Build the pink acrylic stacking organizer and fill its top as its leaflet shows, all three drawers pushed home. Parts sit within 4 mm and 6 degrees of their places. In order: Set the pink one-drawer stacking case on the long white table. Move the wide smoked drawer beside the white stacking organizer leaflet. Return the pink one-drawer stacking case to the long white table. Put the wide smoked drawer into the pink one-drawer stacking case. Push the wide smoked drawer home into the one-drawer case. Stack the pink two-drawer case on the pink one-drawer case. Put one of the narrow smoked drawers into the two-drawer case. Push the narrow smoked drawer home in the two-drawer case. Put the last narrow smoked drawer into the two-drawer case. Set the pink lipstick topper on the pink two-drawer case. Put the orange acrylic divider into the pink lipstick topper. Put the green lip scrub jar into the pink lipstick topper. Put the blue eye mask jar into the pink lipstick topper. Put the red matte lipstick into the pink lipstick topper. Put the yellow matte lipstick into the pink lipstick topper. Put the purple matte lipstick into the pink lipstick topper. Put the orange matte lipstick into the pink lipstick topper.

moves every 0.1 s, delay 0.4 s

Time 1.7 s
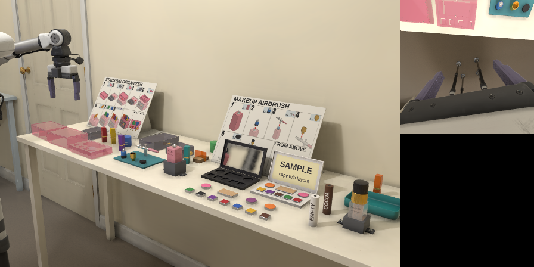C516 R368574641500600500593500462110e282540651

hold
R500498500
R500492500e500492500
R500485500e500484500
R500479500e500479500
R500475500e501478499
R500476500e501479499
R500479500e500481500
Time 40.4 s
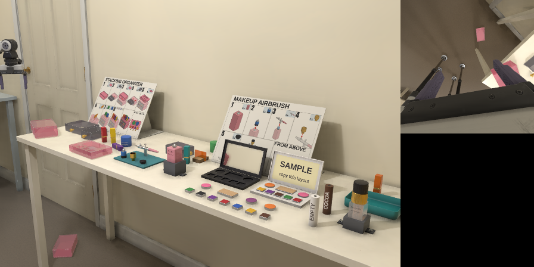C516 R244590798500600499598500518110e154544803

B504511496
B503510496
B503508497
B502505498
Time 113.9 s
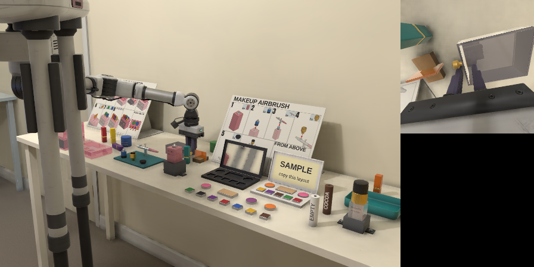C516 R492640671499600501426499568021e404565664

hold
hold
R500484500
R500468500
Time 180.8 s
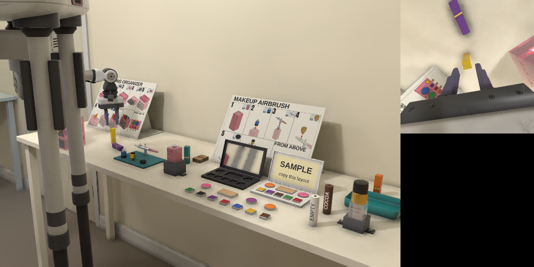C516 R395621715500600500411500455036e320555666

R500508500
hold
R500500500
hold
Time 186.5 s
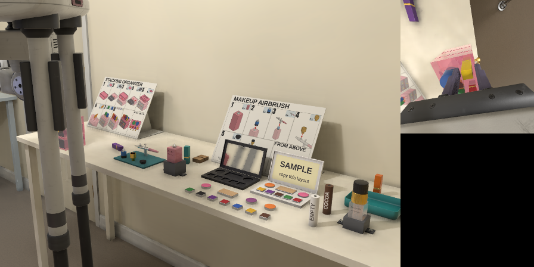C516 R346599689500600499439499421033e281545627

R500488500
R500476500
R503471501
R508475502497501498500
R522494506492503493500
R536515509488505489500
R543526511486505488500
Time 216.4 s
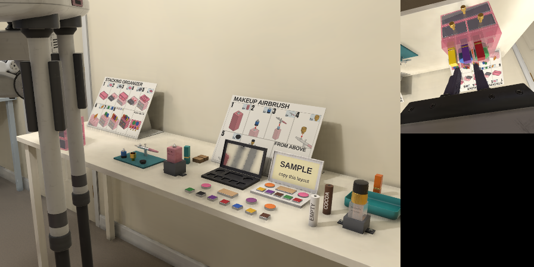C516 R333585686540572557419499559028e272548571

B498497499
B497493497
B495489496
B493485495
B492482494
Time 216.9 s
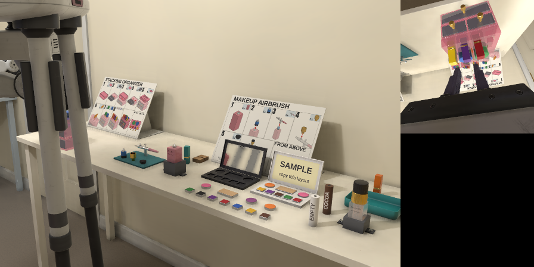C516 R334585686540572556419499559028e272548571

B490478493
B489475492
B487472491
B486469490
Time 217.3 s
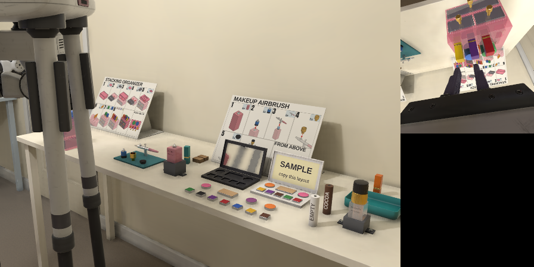C516 R342585684541572556420499560028e279548570

B485467490
B484465489
B483462488
B482460487
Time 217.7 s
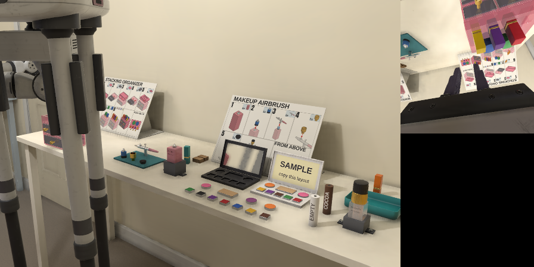C516 R359585680543572555422499562028e293548568

B481459486
B480458486
B480457486
B480456486
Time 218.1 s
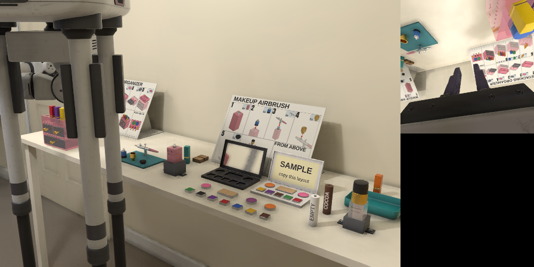C516 R381585674545572553424499565028e311548564

B480456485
B480456485
B480456486
B480456486
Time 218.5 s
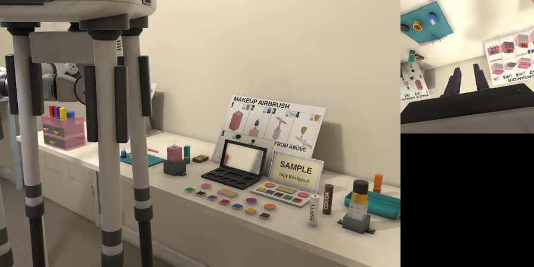C516 R407585666547572551427499568028e333548559

B481457486
B481459487
B482461487
B483463488
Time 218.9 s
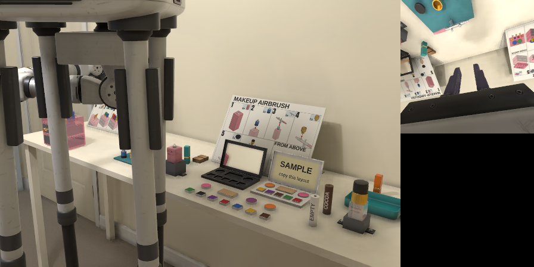C516 R433585657549572549430499571028e354548554

B484465489
B485467489
B486470490
B487472491
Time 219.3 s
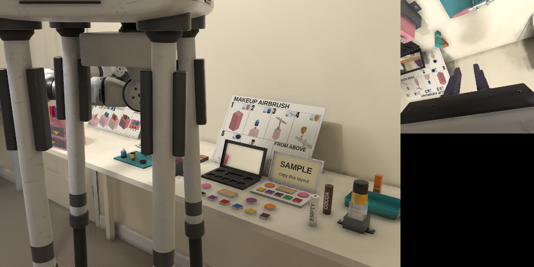C516 R457585648551572547433499574028e373548548

B489475492
B491479493
B492483494
B494486495
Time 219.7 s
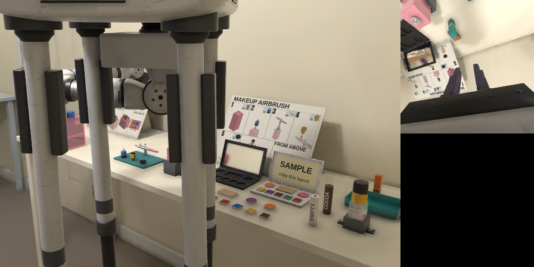C516 R474585640552572546435499576028e388548542

B495489497
B497493498
hold
hold
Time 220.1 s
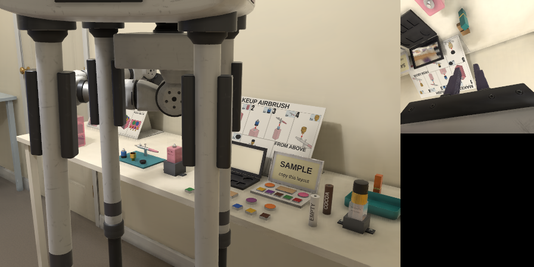C516 R485585635553572545436499577028e396548539

hold
hold
hold
R511493495500502502500
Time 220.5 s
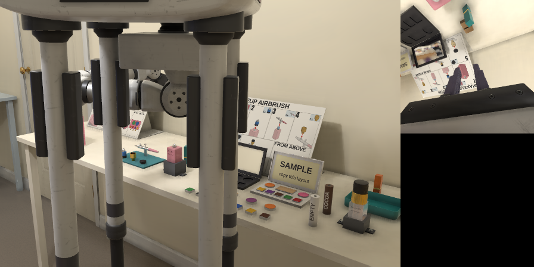C516 R487585634553572544437499577028e398548538

R523486490501504505503
R534483485501506507500
R542481482501507509504
R545481481502508509500
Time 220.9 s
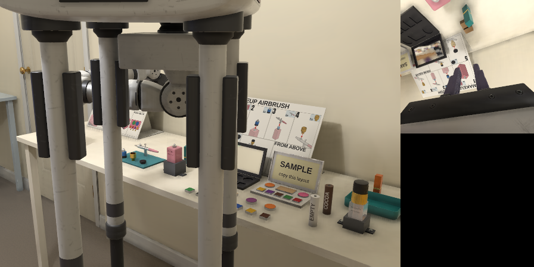C516 R488583633553572544437499578028e398546539

R546481480502509509500
R547483479501509509500
R548485479501509509503e530468546
R548489480501510509500e533484553
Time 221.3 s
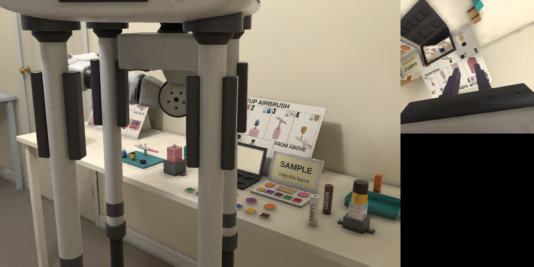C516 R506575626548578540446490584032e403531552

R549493480500510509500e538496560
R549498479500510509500e546500561
R549503479500510509500e553500557
R549508479500511508500e558504553
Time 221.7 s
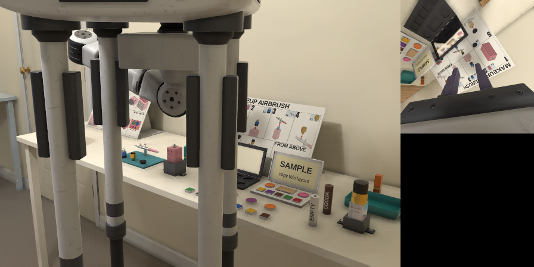C516 R524569619543583536459482589035e412519566

R549512479500511508500e562503546
R548516480500510508500e565510542
R547519480500510508500e565509534
R547521479499510507500
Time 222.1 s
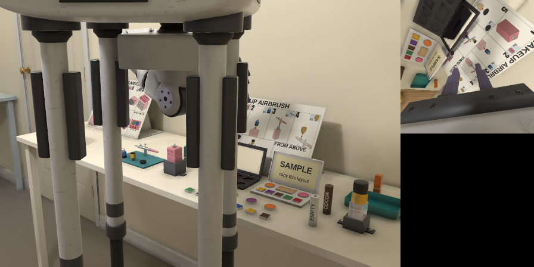C516 R549569609535589529478478595035e438518598

R547521479499510507500
R546520480499511507500
R546521480499511507500
R546521480498511506500
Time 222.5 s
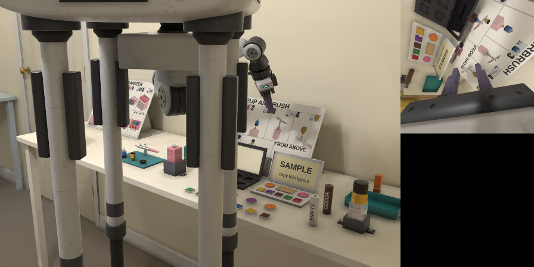C516 R567576601529593524493477597035e460521610

R547520480498511506500
R547520480498510506500
R546521480498510506500
R546521480497511506500
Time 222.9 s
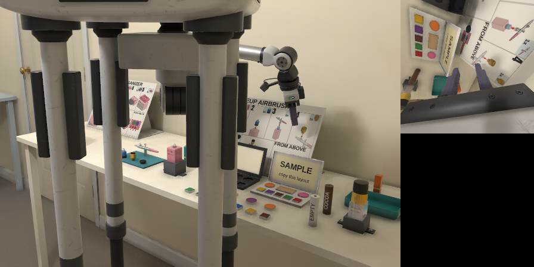C516 R588586592522596519511478597035e488521615

R547521480497511505500
R547521481497511505500
R546521481497511505500
R546521480497511505500
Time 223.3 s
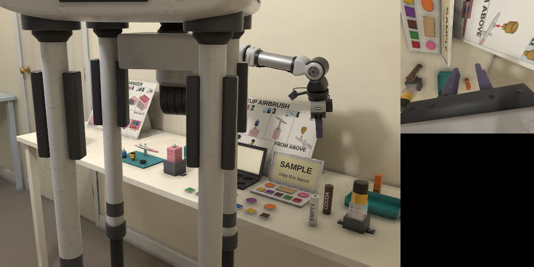C516 R611596583513598512531485594035e520528611

R547521480497511505500
R546521481496511504500
R542520483496510504500
R530520489498507502500
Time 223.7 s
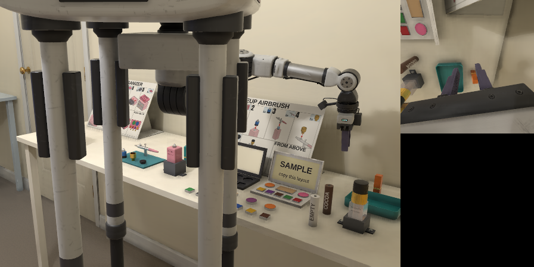C516 R631605574506600506547492588035e543537600

R517520494499504500500
R507513499
hold
R500500501500500500500
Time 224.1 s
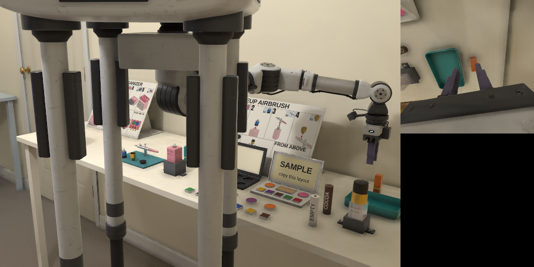C516 R648614567500600501559500581035e560547584

hold
hold
R506509503500501499500
R511519505500502499500
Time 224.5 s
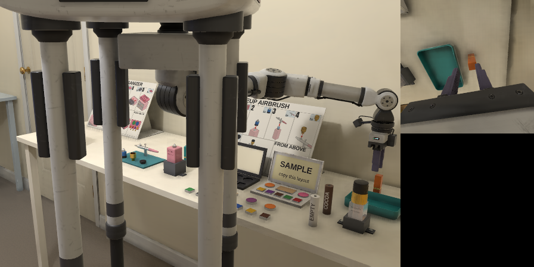C516 R650617566500600500560500580035e562549582

R508522504500502500500
R504519502
R501516501
R501514500
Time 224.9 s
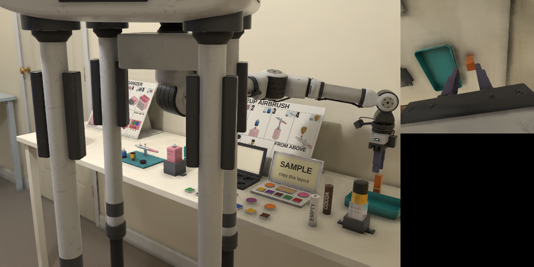C516 R652621567501600500562500579035e563551580

R500509500
hold
R500500500
hold
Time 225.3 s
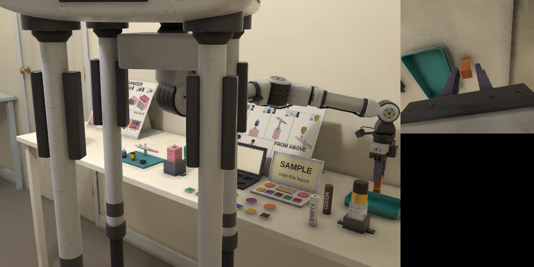C516 R653628568500600500562500578035e565555578

R500500500500500500465
R500500500
hold
hold
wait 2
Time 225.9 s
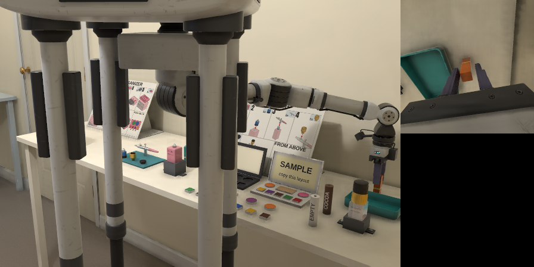C516 R653629568501600500562500578035e565556578

hold
hold
R500484500
R500468500
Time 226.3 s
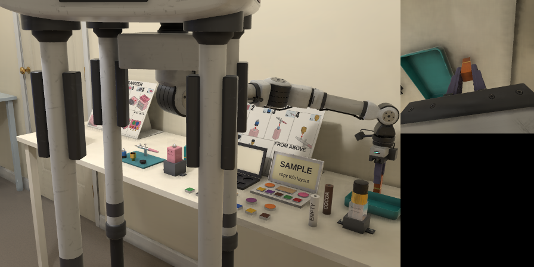C516 R653629568501600500562500578020e565556578

R500464500
R500470500
R500482501
hold
hold
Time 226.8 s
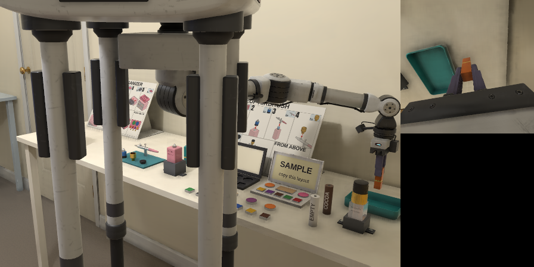C516 R653618568501600500562499578020e564550579

hold
R499488500
R498475500
R493463498
R486458496
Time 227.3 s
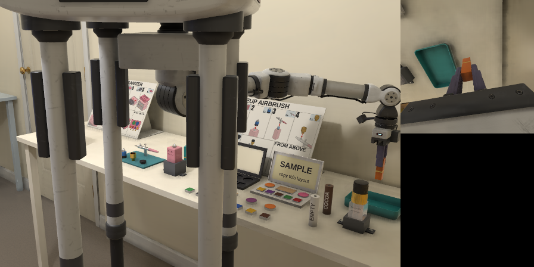C516 R653614568501600500562500578020e564548579

R476459494
R467465492500501500500
R461471491
R458475490
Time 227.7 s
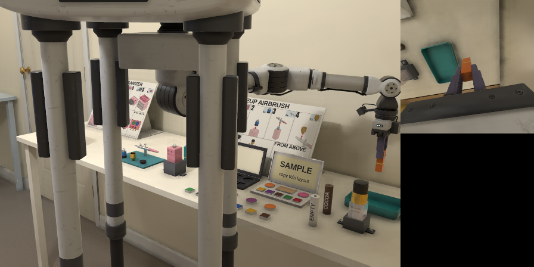C516 R651602567501600500562499578020e561540582

R457477489
R457478489
R458478490
R461480491
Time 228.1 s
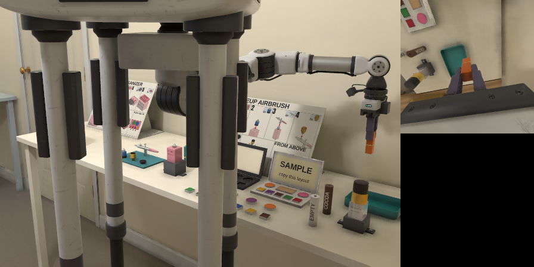C516 R639589564502600501563498578020e552533591

R469485492
R478489494
R489494497
hold
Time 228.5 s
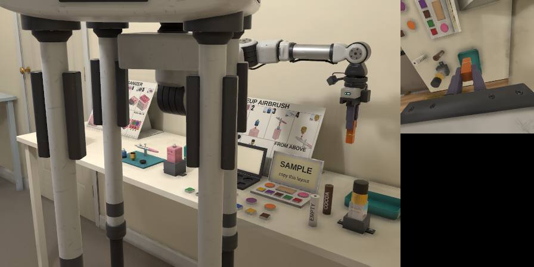C516 R619578559501600500563499578020e537523601

hold
hold
hold
B501503501
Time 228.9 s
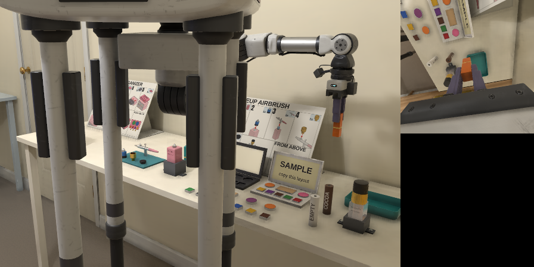C516 R611574557501600500563499578020e533521603

B503507503
R499500500 B506511505
B509515507
B511520509
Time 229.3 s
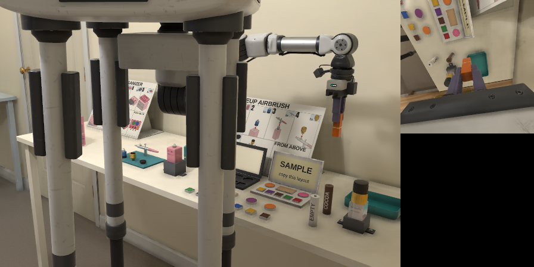C516 R610574557500600500563500578020e532521603

B512524511
B514528512
B516531513
B517534515
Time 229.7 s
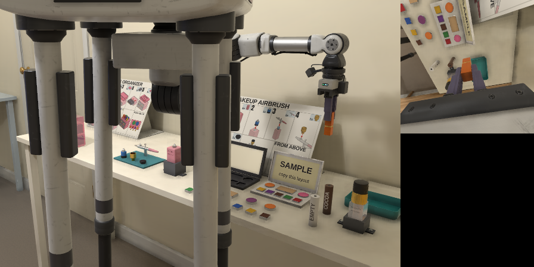C516 R603574564500600500561500579020e524521608

B518537517
B520540518
B521541518
B522542518
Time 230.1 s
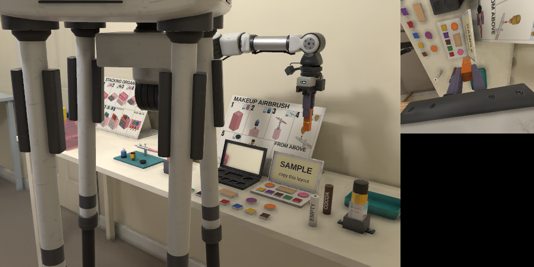C516 R587574578501600500558500582020e506521619

B522543519
B522544519
B521544519
B521543519
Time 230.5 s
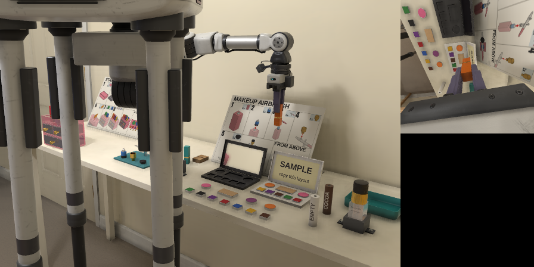C516 R567574593501600500554500584020e488521629

B521542519
B521540518
B520538517
B518536516
